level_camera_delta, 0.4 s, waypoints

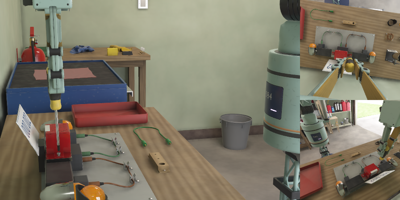R -214 192 989, 1 100 1, 23 0 -97, 32. Camera 434, 0 23 97, 100 0 0

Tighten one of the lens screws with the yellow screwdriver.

R499500501500424500468
